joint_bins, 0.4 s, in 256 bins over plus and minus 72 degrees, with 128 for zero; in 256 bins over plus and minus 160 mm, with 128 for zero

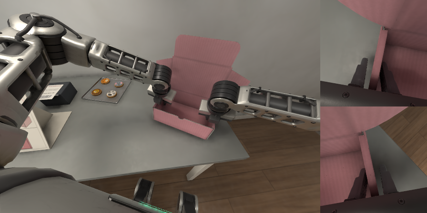R joints 77 33 -89 114 55 -96 88, 444 -129 38, 35 -19 -92, -17 -98 14, 26. L joints 100 28 -115 107 67 -69 74, 486 108 42, 40 8 -91, -18 -97 -16, 26. Torso joints 327. Base. Head 15 48. Camera 117 20 419, 65 17 -74, 25 -97 0

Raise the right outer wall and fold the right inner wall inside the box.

136 135 144 126 157 128 118 59 135 134 141 119 163 121 104 59 129 128 128 128 128 128
